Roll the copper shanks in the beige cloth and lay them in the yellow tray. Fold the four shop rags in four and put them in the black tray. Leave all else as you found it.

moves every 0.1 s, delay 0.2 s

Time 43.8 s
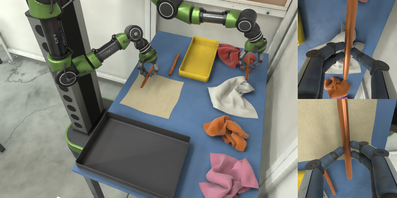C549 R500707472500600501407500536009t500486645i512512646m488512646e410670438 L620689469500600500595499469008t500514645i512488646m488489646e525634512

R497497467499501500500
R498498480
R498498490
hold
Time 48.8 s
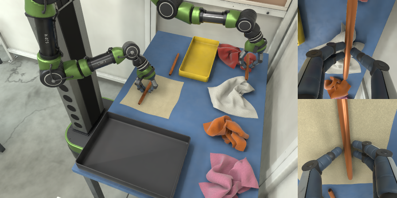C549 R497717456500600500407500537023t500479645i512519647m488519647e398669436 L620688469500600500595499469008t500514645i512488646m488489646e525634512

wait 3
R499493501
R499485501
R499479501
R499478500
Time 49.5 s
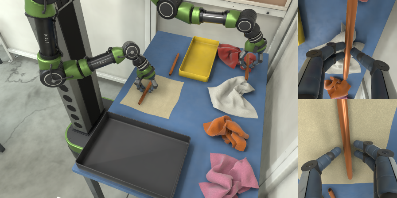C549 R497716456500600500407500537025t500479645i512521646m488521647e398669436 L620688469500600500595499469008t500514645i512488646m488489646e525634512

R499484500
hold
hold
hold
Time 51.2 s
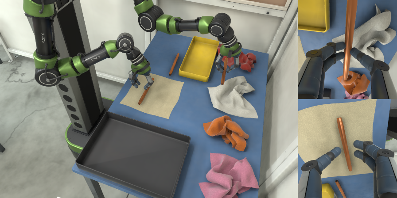C549 R491702448500600501411500545025t500479645i512521646m488521647e394668437 L589690462501600499594499467008t500514645i512488646m488489646e503653515

R488493485499506500500 L448501489501501501500
R488494485499506500500 L448501490
R488495484500506500500 L448501489500501500500
R488496484500506500500 L449501489500502500500
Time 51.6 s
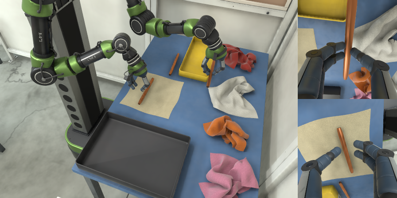C549 R488700443500600500414500551025t500479645i512521647m488521647e391667437 L572690458501600500594499466008t500514645i512488646m488489646e493659517

R488497484500506500500 L448501489
R487497484500506500500 L449502490
R487498483500506500500 L449503491500501501500
R487498483499507500500 L449505492
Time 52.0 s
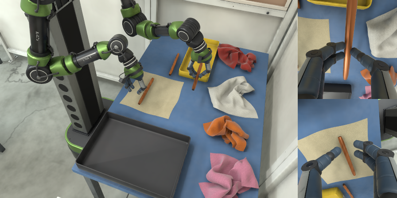C549 R484699438500600501418500557025t500479645i512521647m488521647e387666439 L556691455501600500593499464008t500514645i512488646m488489646e483664519

R487498483499507500500 L450508494500501501500
R488498483499506500500 L450511496
R488498483500506500500 L451514498
R488498483500506500500 L452517499
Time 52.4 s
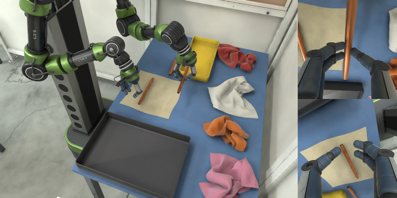C549 R480698432500600500422500563025t500479645i512521647m488521647e383664441 L539693452500600500593500463008t500514645i512488646m488489646e475666523

R487498483500506500500 L452519501
R487498483499506500500 L453521502
R487498483499506500500 L453522503
R488498484499506500500 L454522503
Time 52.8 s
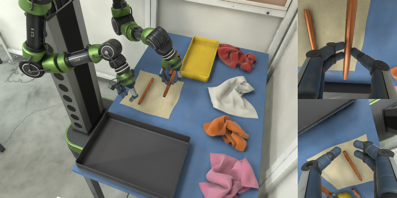C549 R476698426500600501426499568025t500479645i512521647m488521647e380663445 L524699452500600500593500463008t500514645i512488646m488489646e467669529

R489498486500506500500 L460519503
R491498489 L468514503
R494499493500503500500 L481508502
R497499497 L490503501
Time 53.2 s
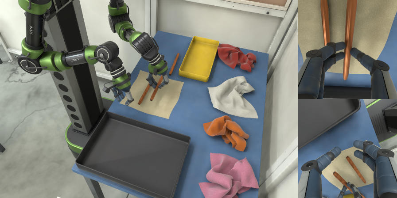C549 R472697421500600501431500573025t500479645i512521647m488521647e378662450 L510706452500600500593500463008t500514645i512488646m488489646e462670536

L497501501500500500500
hold
L499499501
hold
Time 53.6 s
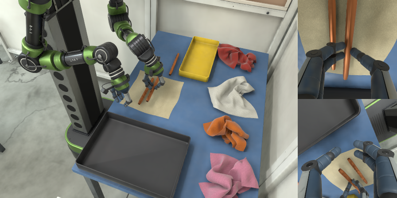C549 R471697419500600501433499574025t500479645i512521647m488521647e378662451 L506708453500600500593500463008t500514645i512488646m488489646e460670538

hold
hold
R500500502
hold
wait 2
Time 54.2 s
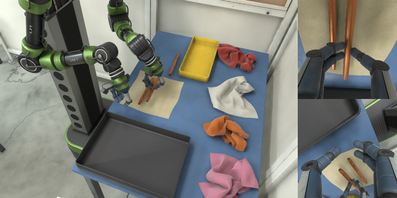C549 R471697420500600501433500574025t500479645i512521647m488521647e378662451 L506708453500600500593500463008t500514645i512488646m488489646e460670538

hold
L500501501
L500504500
L500509500t500480490m500517491
L499512500
L499514500
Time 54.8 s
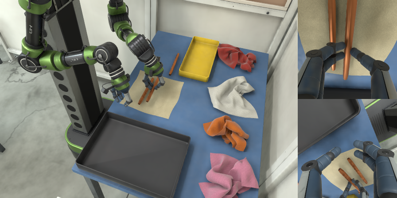C549 R471697420500600501433499574025t500479645i512521647m488521647e378662451 L506709453500600500593500463008t500514645i512488646m488489646e460670538

L499513500
L499511501
L500509501
hold
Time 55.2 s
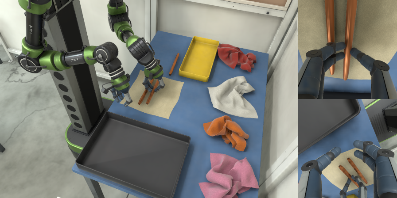C549 R471697420500600501433500574025t500479645i512521647m488521647e378662451 L506713452500600500593500463008t500514645i512488646m488489645e460670539

hold
hold
L499499500
hold
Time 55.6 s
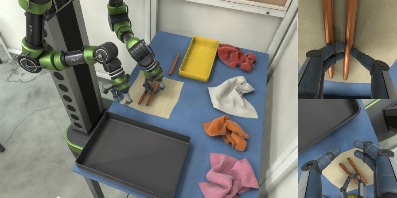C549 R471697420500600501433500574025t500479645i512521647m488521647e378662451 L506716453500600500593500463008t500514645i512488646m488489645e460670539

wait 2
L500500501
hold
L500501501
L499501501
L499501500
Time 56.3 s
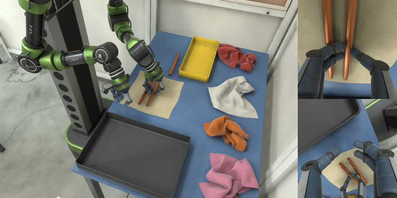C549 R471697420500600501433499574025t500479645i512521647m488521647e378662451 L506716453500600500593500463008t500514645i512488646m488489645e460670539

L499501500
L499501500
hold
L500499501
hold
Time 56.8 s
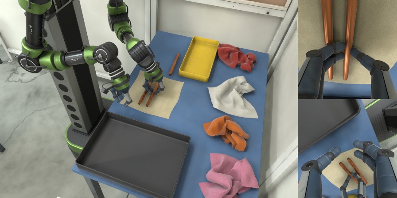C549 R471697420500600501433500574025t500479645i512521647m488521647e378662451 L506717452500600500593500463008t500514645i512488646m488489645e460670539

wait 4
Lt500482492i500512495m500516493
L499500501t500492497i500506498m500507497
Lt500501500i500499500m500499500
Lt500502500i500498500m500498500
Lt500503500i500497500m500497500
hold
hold
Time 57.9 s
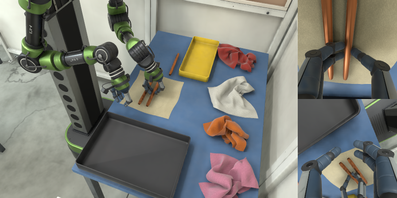C549 R471697420500600501433500574025t500479645i512521647m488521647e378662451 L506717453500600500593500463012t500516645i512486646m488487646e460670539

hold
hold
hold
L500499500
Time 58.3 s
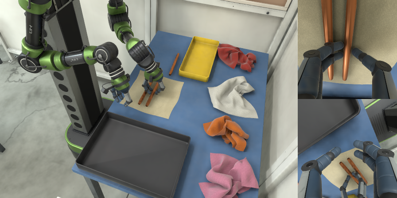C549 R471697420500600501433500574025t500479645i512521647m488521647e378662451 L506717453500600500593500463016t500518645i512484646m488485646e460670539

hold
hold
hold
hold
